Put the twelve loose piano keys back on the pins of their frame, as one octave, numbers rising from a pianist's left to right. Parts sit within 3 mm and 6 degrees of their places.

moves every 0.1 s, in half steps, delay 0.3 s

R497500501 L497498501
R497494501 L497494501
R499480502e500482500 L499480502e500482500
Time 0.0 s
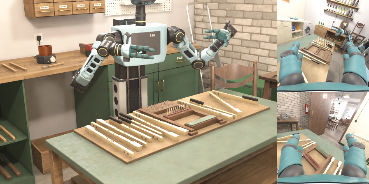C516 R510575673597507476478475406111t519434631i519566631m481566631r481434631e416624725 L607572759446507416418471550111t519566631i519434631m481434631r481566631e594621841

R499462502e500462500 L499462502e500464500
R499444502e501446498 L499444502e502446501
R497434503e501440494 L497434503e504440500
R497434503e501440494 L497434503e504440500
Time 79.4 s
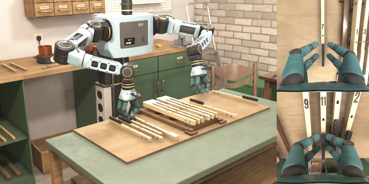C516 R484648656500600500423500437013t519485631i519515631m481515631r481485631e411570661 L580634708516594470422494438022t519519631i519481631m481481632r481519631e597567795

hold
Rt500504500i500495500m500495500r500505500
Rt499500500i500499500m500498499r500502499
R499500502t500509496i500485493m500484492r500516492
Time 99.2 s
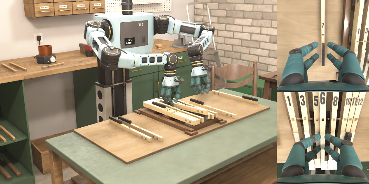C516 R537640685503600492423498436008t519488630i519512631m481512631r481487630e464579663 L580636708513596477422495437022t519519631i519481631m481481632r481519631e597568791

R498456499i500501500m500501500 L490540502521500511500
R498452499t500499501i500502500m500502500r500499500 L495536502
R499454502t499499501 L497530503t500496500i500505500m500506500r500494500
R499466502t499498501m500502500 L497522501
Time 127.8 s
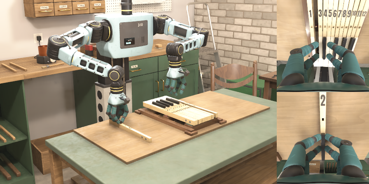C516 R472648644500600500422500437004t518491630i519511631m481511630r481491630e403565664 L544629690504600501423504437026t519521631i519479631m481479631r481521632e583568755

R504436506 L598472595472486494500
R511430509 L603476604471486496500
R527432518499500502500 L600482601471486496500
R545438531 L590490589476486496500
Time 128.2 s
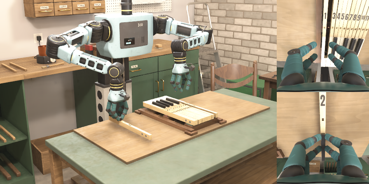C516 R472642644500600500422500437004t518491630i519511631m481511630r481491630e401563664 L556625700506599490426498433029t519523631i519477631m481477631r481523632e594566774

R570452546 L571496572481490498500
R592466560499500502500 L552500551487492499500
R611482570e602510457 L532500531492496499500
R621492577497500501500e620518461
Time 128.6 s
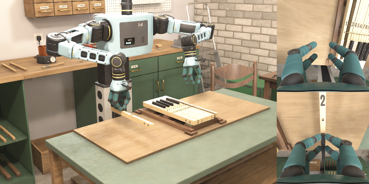C516 R477631648500600500422500437004t518491630i519511631m481511630r481491630e405562662 L572622715510596474432487428029t519523631i519477631m481477631r481523631e598564802

R626496581e632518468
R627498584e638520479
R626498586498500499500
R626498586498500499500
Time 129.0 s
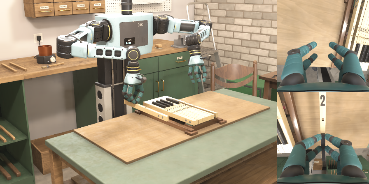C516 R496628659498600499422498437004t518491630i519511631m481511630r481491630e424565656 L578622720511595469433484427029t519523631i519477631m481477631r481523631e597563809

R626498586
R627498584498500499500
R624500580496500498500
R617500577
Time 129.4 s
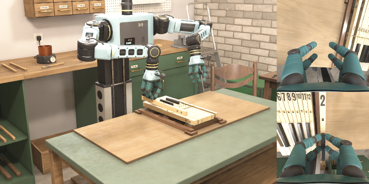C516 R518628673497600498422497437004t518491630i519511631m481511630r481491630e448567655 L578622720511595470433485427029t519523631i519477631m481477631r481523631e597563809

R601504568
R581508555499500497500
R556514537 L497498501
R532518521
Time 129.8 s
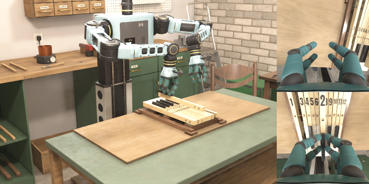C516 R539628687496600497422495437004t518491630i519511631m481511630r481491630e471569664 L578622721511595470433484427029t519523631i519477631m481477631r481523631e597563809

R514516508t500524486m500464474
R503512503
hold
hold
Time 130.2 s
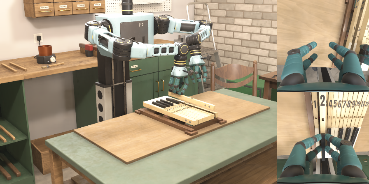C516 R549630693496600497422495437004t518491630i519511631m481511630r481491630e479570669 L578622721511595469433484427029t519523631i519477631m481477631r481523631e597563809

hold
R496498498498500499500
hold
L496498500
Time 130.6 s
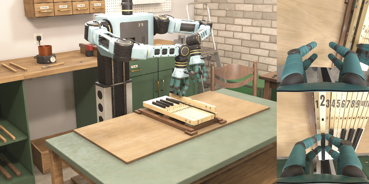C516 R549632694497600497422496437004t518491630i519511631m481511630r481491630e479570669 L578622721511595469433484427029t519523631i519477631m481477631r481523631e597563809

L494498499
hold
hold
hold
hold
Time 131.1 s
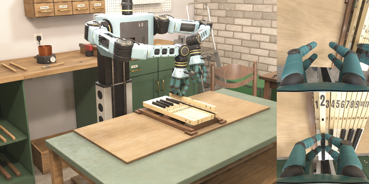C516 R549631693497600496422495437004t518491630i519511631m481511630r481491630e479570669 L578622721511595469433484427029t519523631i519477631m481477631r481523631e597563809

R497500501
R497502501497500497500
R497504503
R497506503495500496500
R495508502
R496510500
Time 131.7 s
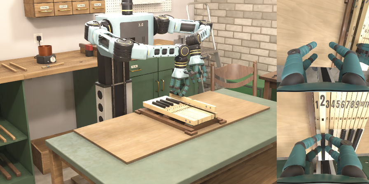C516 R549632693498600495422495438004t518491630i519511631m481511630r481491630e478570669 L578622721511595469433484427029t519523631i519477631m481477631r481523631e597563809

R496510500
R497512501
R497512501
R497512501
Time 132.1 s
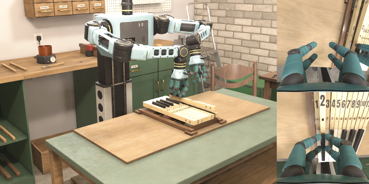C516 R549634694499600494422495438004t518491630i519511631m481511630r481491630e478571669 L578622721511595469433484427029t519523631i519477631m481477631r481523631e597563809

R497512501
R497512501
R498510499
R498510499
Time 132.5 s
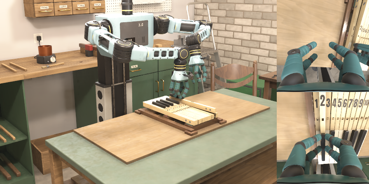C516 R549636694499600494422495438004t518491630i519511631m481511630r481491630e478572669 L578622721511595469433484427029t519523631i519477631m481477631r481523631e597563809

R498510499502498501500
R498510499504498502500
R498510499
R498508499504500502500
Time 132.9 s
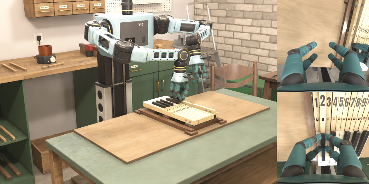C516 R549638693499600494422495437004t518491630i519511631m481511630r481491630e478573670 L578622721511595469433484427029t519523631i519477631m481477631r481523631e597563809

R497506501
hold
hold
hold
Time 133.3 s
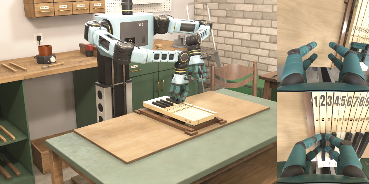C516 R549640693497600497422496437004t518491630i519511631m481511630r481491630e479574670 L577622721511595469433484427029t519523631i519477631m481477631r481523631e597563809

R497500501t500514494i500476487m500478488r500521489
Rt500501499i500498499m500498499r500502499
Rt500498500i500502500m500502500r500498500
Rt500497500i500503500m500503500r500497500
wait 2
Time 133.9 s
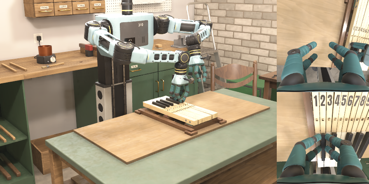C516 R549640693497600497422496437006t518490630i519512632m481512631r481489631e479574670 L577622721511595469433484427029t519523631i519477631m481477631r481523631e597563809

hold
hold
R498494499
R498486499t500499500
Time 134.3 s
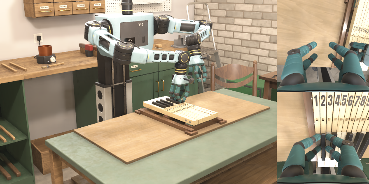C516 R549640693497600497422496437010t518487630i519514631m481514630r481487630e479574670 L578622721511595469433484427029t519523631i519477631m481477631r481523631e597563809

R496474500m500499500
R496458500
R489444495t500492500i500509499m500507500r500491500 L496498500
R480436487499502497500t500491501i500509500m500508501
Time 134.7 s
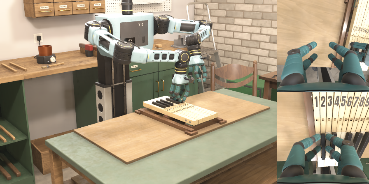C516 R549638693497600497422496437011t518487630i519514632m481514630r481487630e479573670 L578622721511595469433484427029t519523631i519477631m481477631r481523631e597563809

R461436474498504495500m500508501r500491501
R440446458495506491500
R418458442491506490500t500498500
R397472426490508487500r500499500
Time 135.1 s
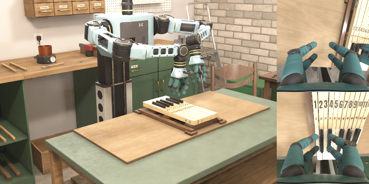C516 R546628692499600496422497438027t518479631i519522631m481520631r481480631e475569666 L577622721511595469433484427029t519523631i519477631m481477631r481523631e597563809

R383484418491510485500m500501500
R375492412492510483500
R372498413490510483500
R371500411490510483500
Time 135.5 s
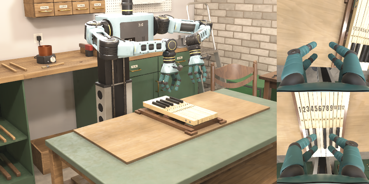C516 R532623680507599491419500441030t518477631i519523631m481522631r481477631e456566657 L577622720511595469433484427029t519523631i519477631m481477631r481523631e597563809

R374500414489512484500
R379500417491510485500
R392500427493510486500
R411500439494508489500
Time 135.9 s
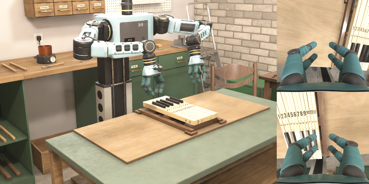C516 R511622665517597485416506446030t518477631i519523631m481523631r481477631e427564655 L577622720511595469433484427029t519523631i519477631m481477631r481523631e597563809

R434500456495506491500
R457500473
R478500486
hold
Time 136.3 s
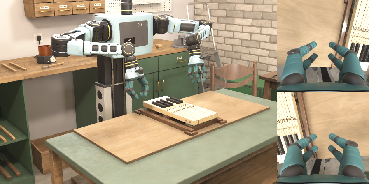C516 R495622653524595480414511450030t518477631i519523631m481523631r481477631e406561662 L577622720511595469433484427029t519523631i519477631m481477631r481523631e597563809

hold
hold
hold
hold
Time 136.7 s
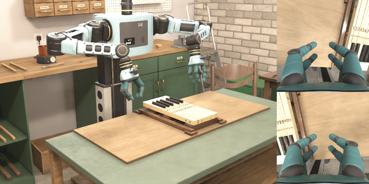C516 R492622651525595480414512450030t518477631i519523631m481523631r481477631e402561663 L577622720511595470433484427029t519523631i519477631m481477631r481523631e597563809

hold
hold
hold
hold
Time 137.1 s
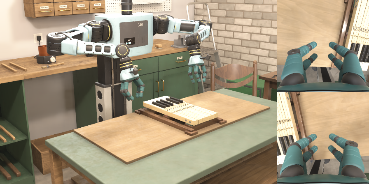C516 R492622651524595480414511450030t518477631i519523631m481523631r481477631e402561663 L577622720511595469433484427029t519523631i519477631m481477631r481523631e597563809

hold
hold
hold
hold
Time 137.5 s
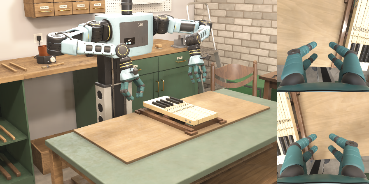C516 R492622651524595480414511450030t518477631i519523631m481523631r481477631e403561663 L577622720511595469433484427029t519523631i519477631m481477631r481523631e597563809

done
